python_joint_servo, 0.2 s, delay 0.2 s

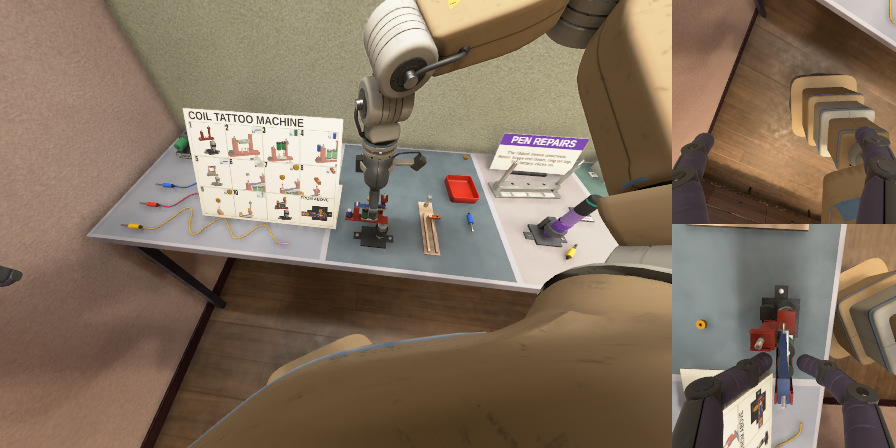R joints 121 26 -120 110 -69 20 19, 371 -237 963, -3 -5 -100, -87 50 0, 22, tips 0 -19 146, 0 20 147. L joints 163 38 -124 118 -82 54 -113, 283 299 1166, 0 0 -100, 0 -100 0, 126, tips 0 75 146, 0 -74 147. Torso joints 496. Base. Camera 89 -28 1356, 55 -23 -81, -38 -92 0
right.servo_j([2.115, 0.460, -2.102, 1.914, -1.204, 0.358, 0.333])
right.gripper.move(0.022)
right.move_thumb(0.000, -0.019, 0.146)
right.move_index(0.000, 0.020, 0.147)
left.servo_j([2.849, 0.665, -2.159, 2.068, -1.438, 0.941, -1.974])
left.gripper.move(0.126)
left.move_thumb(0.000, 0.075, 0.146)
left.move_index(0.000, -0.074, 0.147)
torso.move(0.496)
base.move(0.000, 0.000, 0.000)

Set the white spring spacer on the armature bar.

right.servo_j([2.160, 0.478, -2.099, 1.927, -1.203, 0.392, 0.329])
right.gripper.move(0.021)
right.move_index(0.000, 0.019, 0.147)
left.servo_j([2.850, 0.666, -2.158, 2.070, -1.437, 0.941, -1.972])
